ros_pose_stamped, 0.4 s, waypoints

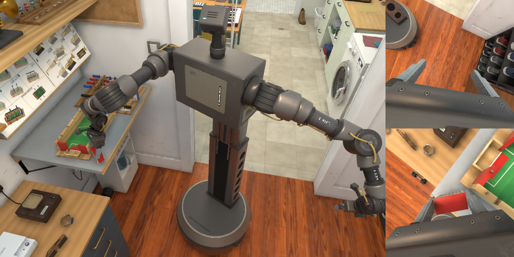R 508 -421 1027, 33 -8 -94, -23 -97 0, 69. L -67 710 903, -41 -17 -90, -54 84 9, 110. Base. Camera 893 562 2074, -55 -46 -70, -63 78 -2
right_pose: {position: {x: 0.5083, y: -0.4207, z: 1.0273}, orientation: {x: 0.978, y: -0.114, z: 0.171, w: 0.019}}
right_gripper: {position: 0.0695}
left_pose: {position: {x: -0.0666, y: 0.7098, z: 0.9025}, orientation: {x: 0.286, y: -0.931, z: 0.021, w: 0.225}}
left_gripper: {position: 0.1100}
base: {forward: 0.0000, left: 0.0000, turn_left: 0.000}

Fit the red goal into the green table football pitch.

right_pose: {position: {x: 0.5195, y: -0.4442, z: 1.0971}, orientation: {x: 0.985, y: -0.014, z: 0.173, w: 0.004}}
right_gripper: {position: 0.0640}
left_pose: {position: {x: -0.0671, y: 0.7100, z: 0.9022}, orientation: {x: 0.286, y: -0.931, z: 0.021, w: 0.225}}
base: {forward: -0.0001, left: 0.0000, turn_left: 0.000}
